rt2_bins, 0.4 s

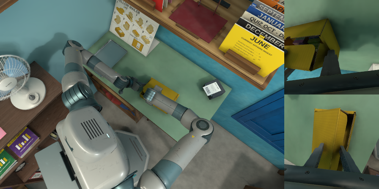R 492 191 133, 36 16 -92, -84 -38 -39, 52. L 468 323 89, 64 -10 -76, -19 94 -29, 0. Base. Camera 166 -136 1369, 18 30 -94, 86 -52 0

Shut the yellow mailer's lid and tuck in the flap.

0 123 125 115 138 106 127 158 128 128 128 128 128 128 255 128 128 128
